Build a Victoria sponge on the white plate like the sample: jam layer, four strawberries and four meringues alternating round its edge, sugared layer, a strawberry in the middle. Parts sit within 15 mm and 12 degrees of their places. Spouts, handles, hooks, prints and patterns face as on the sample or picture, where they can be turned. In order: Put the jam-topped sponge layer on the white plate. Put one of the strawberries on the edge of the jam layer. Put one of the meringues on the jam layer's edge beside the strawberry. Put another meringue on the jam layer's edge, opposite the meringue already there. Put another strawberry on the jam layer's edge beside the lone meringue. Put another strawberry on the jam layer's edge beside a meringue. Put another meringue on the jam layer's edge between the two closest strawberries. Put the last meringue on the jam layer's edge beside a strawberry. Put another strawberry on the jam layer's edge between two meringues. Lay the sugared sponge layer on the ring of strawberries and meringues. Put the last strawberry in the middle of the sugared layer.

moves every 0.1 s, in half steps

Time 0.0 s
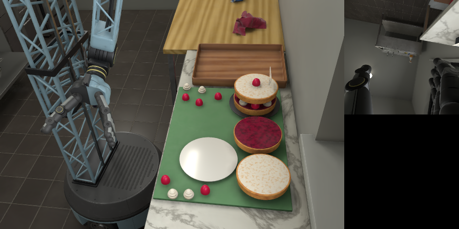C542 R415666420482534408598512485153t500408676i530590678m500590678r470590678e459533468

hold
Ri500503499r500503499
Ri500513494r500513494
Ri500520490r500520490
Ri500528482r500528482
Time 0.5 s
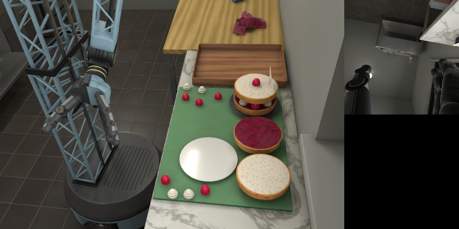C542 R415666420482534408598512485153t500408676i530605671m500590678r470605671e459533468

Ri500522485r500522485
Ri500515489r500515489
Ri500507494r500507494
hold
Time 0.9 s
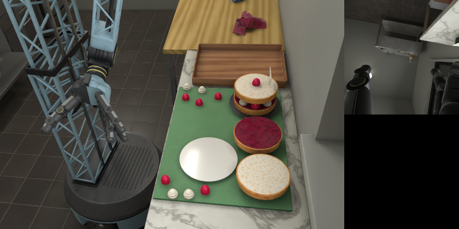C542 R415666420482534408598512485153t500407676i530623659m500590678r470623659e459533468

Ri500502498r500502498
R512504504501502496500i500504496r500504496
R532508511502508491500
R556514519504514485500
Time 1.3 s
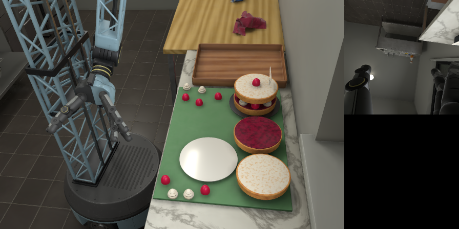C542 R419668421480535409598508481153t500407676i530622659m500590678r470622659e459532469

R572518524507520478500e508478516
R577520527508522473500i500503497r500503497e502476511
R575520526506522472500e501478508
R574520525506522472500e500480507
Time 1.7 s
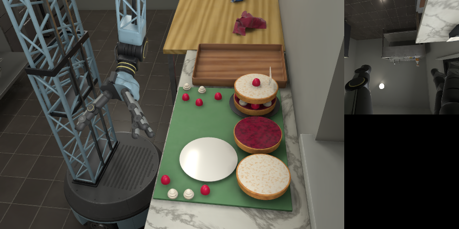C542 R436672427473544414593490466153t500407676i530621660m500590678r470621660e461528472

R573518522507524470500i500503497r500505496
R569518521509524472500i500505496
R566518522509522472500r500503497
R564516521507522470500i500503497e490490497
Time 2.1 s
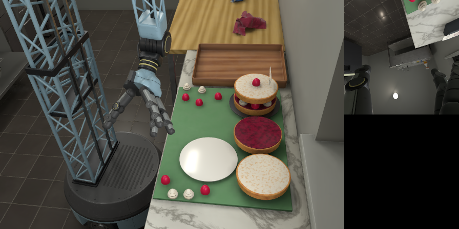C542 R451676432469554422582473449153t500407676i530625657m500590678r470625656e461525473

R563516519507522470500e485492494
R560516520509522472500e486492495
R560516520509522472500e488496493
R560514520506522472500e487498490
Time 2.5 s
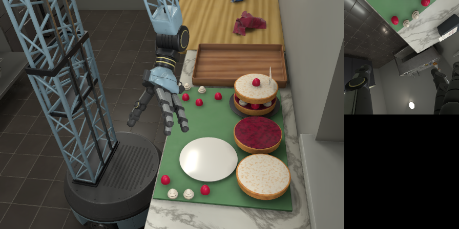C542 R462679436469564429567462436153t500407676i530625657m500590678r470625657e459524472

R558516519506522472500
R556516519507522470500
R556514519507522470500
R554514518509524472500
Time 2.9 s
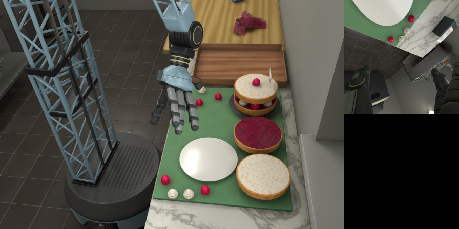C542 R474683440472573437546453425153t500407676i530625657m500590678r470625657e456524470

R557514518509524472500
R557514518507522470500e484512485
R554514518506522472500
R554516518507522470500
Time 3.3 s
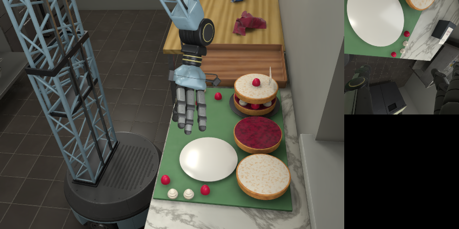C542 R488686445479582447518450415153t500407676i530625657m500590678r470625657e454526468

R556516519507522470500
R556516519507522470500
R556514519506522472500
R557516520506522472500e486522485
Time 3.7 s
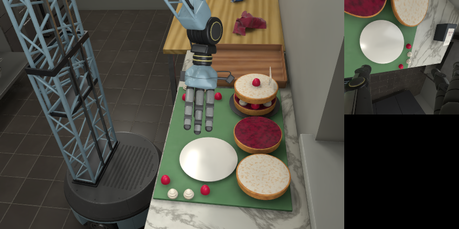C542 R501690449488588454493453412153t500407676i530625657m500590678r470625657e452530465

R557518520507522470500e482524481
R557516520507522470500e489528484
R557514520507522470500e491526486
R559518522507522470500e491530486
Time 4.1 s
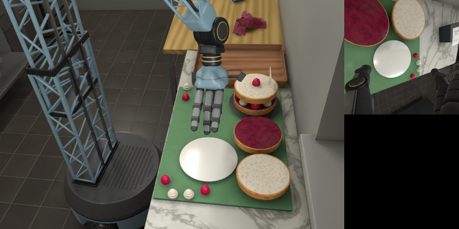C542 R513694453500591459468462413153t500407676i530625657m500590678r470625657e450536462

R562518521507522470500e492534487
R563520522507522470500e497540488
R566518522506524472500e497542488
R568520523506524472500e501552488
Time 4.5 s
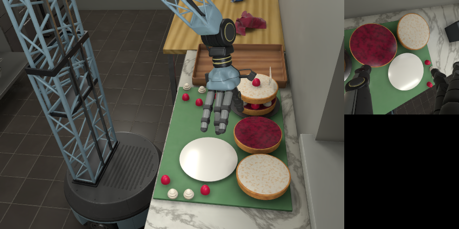C542 R528698458512592463447475419153t500407676i530625657m500590678r470625657e450544460

R568524526506522469500
R572528527506522469500
R576532529506522469500
R571536525505518474500e511578498
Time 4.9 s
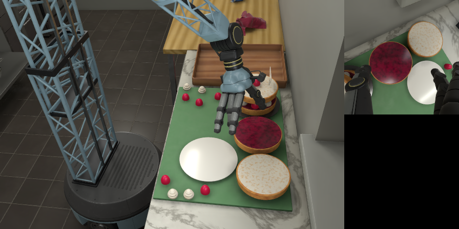C542 R542703463524590464432489428153t500407676i530625657m500590678r470625657e452557459

R554544521504514481500
R533536512501508488500
R514522505499502494500
hold
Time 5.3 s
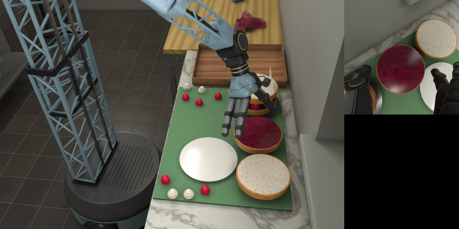C542 R550710466529588464426497433153t500407676i530625657m500590678r470625657e454568459

R498502499
R498500499
hold
Rt500497499i500502499m500503499r500501499
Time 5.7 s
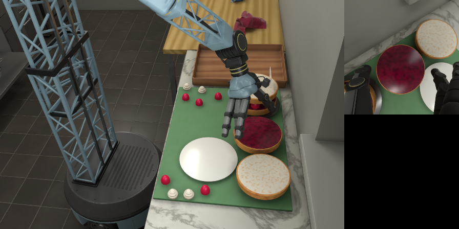C542 R550711466530588464426497433153t500407676i530625657m500590678r470625657e454568459

Rt500488494m500513494
Rt500489494
Ri500501499m500511495
Rt500495497i500502498m500505497
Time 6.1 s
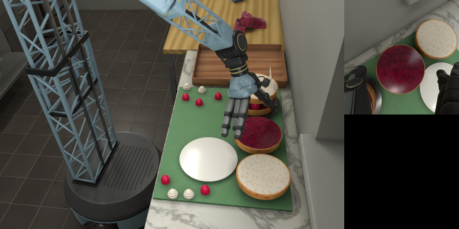C542 R550710466530588464426497433153t500397671i530626656m500603673r470626656e454568459

Rt500498499
hold
Rt500500499
Rt500499499
Rt500500499
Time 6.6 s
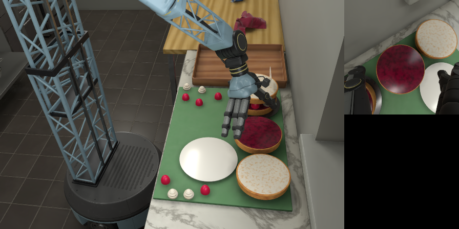C542 R550710466530588464426497433153t500395669i530626656m500605671r470626656e454568459

hold
Rt500501500
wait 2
R504506495
R510516490500498500500
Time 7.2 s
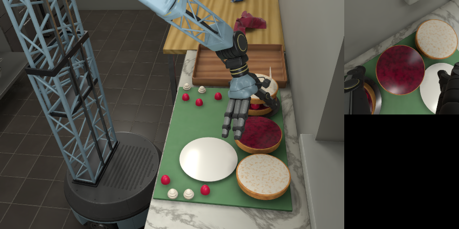C542 R550711465530588464426497433153t500396669i530626656m500605671r470626656e454569459

R511530488500496500500
R510542490501496498500
R506546492501496498500e499542502
R504542495500498500500
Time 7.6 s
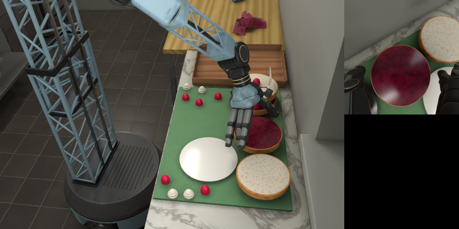C542 R552719463531588465428498431153t500396669i530626656m500605671r470626656e455575460

R500530500
R500516503
R500506503
hold
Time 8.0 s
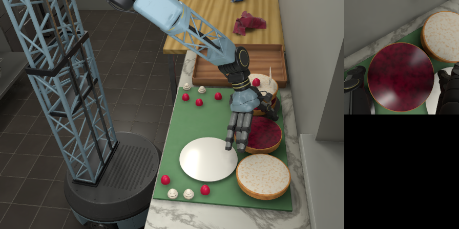C542 R552723463531588465428498430153t500396669i530626656m500605671r470626656e456579461

hold
Rt500503502i500498501m500492504r500499501
R500498500t500516507m500482507
R497496500t500517506m500482506
Rt500514505
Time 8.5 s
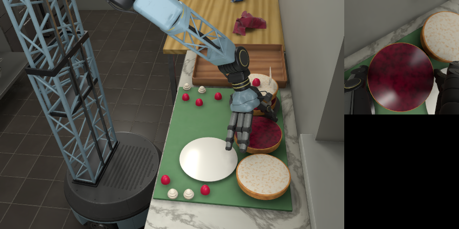C542 R552723463531588465428498430153t500403673i530621660m500593676r470625656e456579461

Rt500505503m500493503r500499501
Rt500507504i500503497m500486506r500496504
Rt500511505i500499501m500479508r500493506
Rt500513505i500495504m500479507r500493506
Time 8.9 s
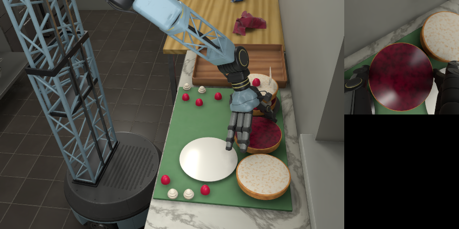C542 R552723463531588465428498430153t500408675i530618663m500590677r470622659e456579461

Ri500494505r500492506
Ri500493505m500482505r500492506
Ri500494504r500492506
Rr500492505
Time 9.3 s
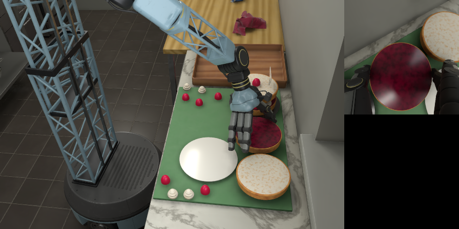C542 R552723463531588465428497430153t500410676i530610669m500586679r470614666e456578461

Rr500492505
Rt500511504m500482505r500492505
Rt500513504i500503498m500480505r500492505
Rm500480505
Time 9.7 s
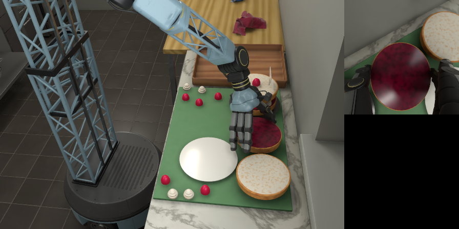C542 R552723463531588465428497430147t500413677i530604673m500583680r470603673e456578461

Rt500512503m500480504
R500498500r500499500
R500496500
R500494500t500512503r500499500
R500494500r500497501
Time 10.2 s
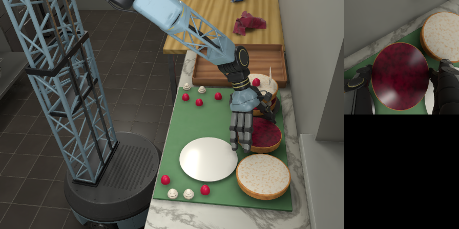C542 R552723463531588465428497430140t500416678i530604673m500579681r470599674e456578461

hold
Rm500483503r500496501
hold
R500496500
R499486502
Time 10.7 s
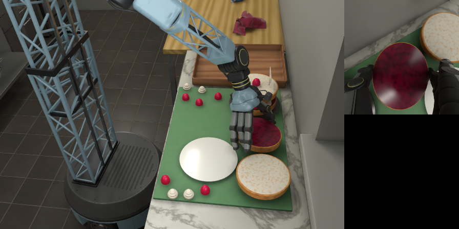C542 R552722463531588465428498430136t500418678i530604673m500577681r470594676e456578461

R497474500t500510502
R488462496
R476452489
R454450481e453456472
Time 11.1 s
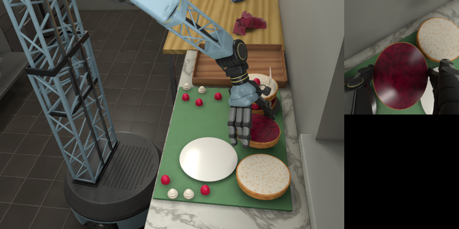C542 R550715462531588465428497430134t500419678i530604673m500576681r470594676e453571459

R435456474
R417470468
R410480463500502500500
R406494462
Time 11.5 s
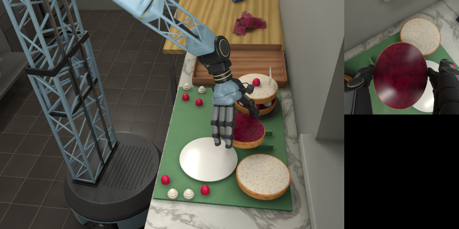C542 R533708456531588464428498431132t500420678i530604673m500575681r470594676e439563452

R404502461e414492471
R408516463500502500500e415510474
R415528467e426516479
R435540476
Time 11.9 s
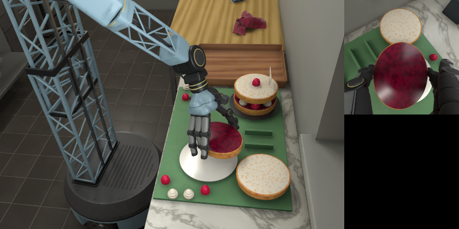C542 R514712448531588464427498432132t500420679i530604673m500575682r470594676e421564447

R455548484
R474546491
R488538496
R496524499
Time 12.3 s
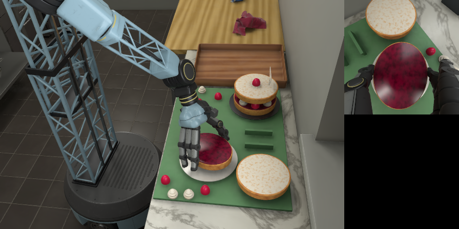C542 R507721445531588464427498431132t500420679i530604673m500575682r470594676e417571445

R499512502
hold
R500500500
R500498500
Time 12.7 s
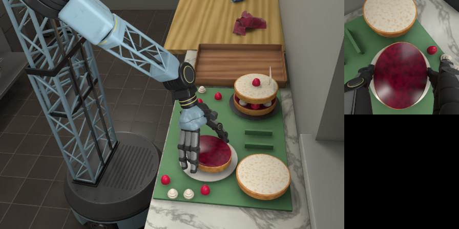C542 R507723445531588464427497432131t500420679i530604673m500575682r470594676e417573446

hold
hold
hold
R498506503t500504501i500502499m500493501
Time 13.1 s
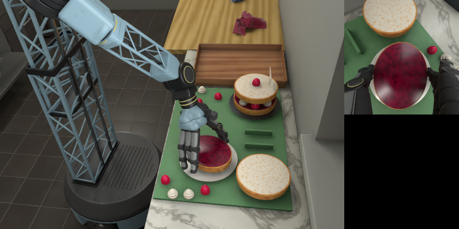C542 R507723445531588464427497432131t500420679i530605673m500574682r470594676e417573446

R496512505t500499500i500501500m500500501
R496510505m500501500
R498504503t500499500
R498502503m500501500
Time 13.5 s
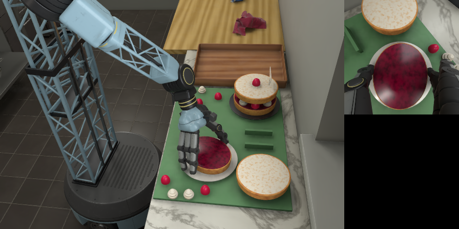C542 R506725446531588464427497432137t500418678i530604673m500578681r470594676e417575446

R499502502t500499500i500502499m500501500r500502499
Rt500496501m500503501
Rm500503501
hold
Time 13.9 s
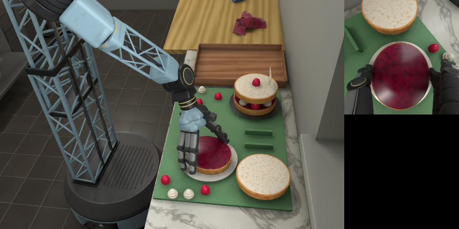C542 R506726446531588464427497432146t500413679i530606672m500582682r470596675e417575446

Rm500499500
Rt500491496i500505497m500509496r500505498
Rt500484491i500505496m500513495r500512493
Rm500513495r500512493
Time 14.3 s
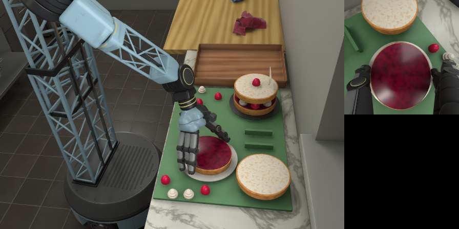C542 R506726446531588464427498432153t500404674i530608670m500592678r470603672e417575446

Rt500489493i500505497m500513494r500512493
Rt500495497i500505497m500510495r500512492
Rm500509495r500511493
Rt500499500i500505497m500505497r500509493
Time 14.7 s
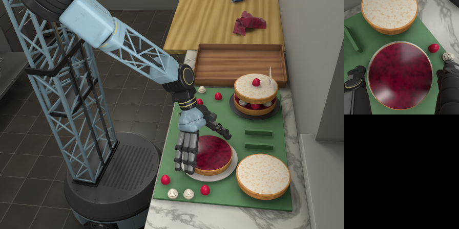C542 R506726446531588464427497432153t500396670i530611668m500603672r470617663e417575446

Ri500505496r500506495
Rr500505496
Ri500505496r500503498
Ri500505496
Rr500502498
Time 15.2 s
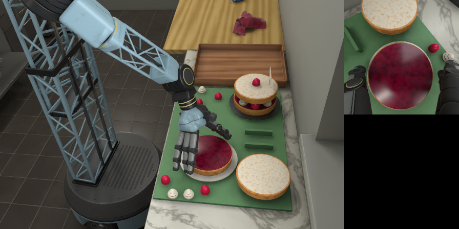C542 R506726446531588464427497432153t500396670i530614666m500605671r470623658e417575446

Ri500505496r500503498
R500498500
R500490500r500502499
R500482500i500505496
R500470500r500501499e494476498
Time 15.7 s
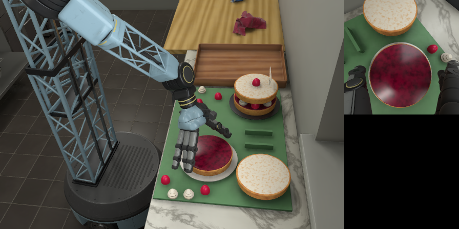C542 R506723446531588464427497432153t500396670i530618663m500605671r470625657e417573446

R500460500i500504496r500502497e491468496
R500458500i500504496
R499466502t500499499i500504496r500503497
R501480498i500505496
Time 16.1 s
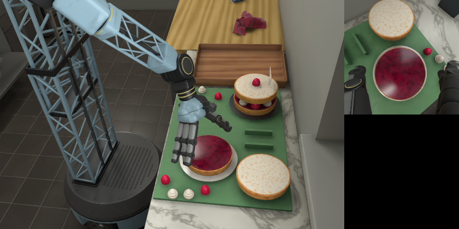C542 R506715446531588464427497432153t500396670i530618663m500605671r470624657e416566445

R502494501i500505496r500504496
Rr500503497
Ri500504496
Rt500502501i500501499r500501499
Ri500501499r500501499e524478505
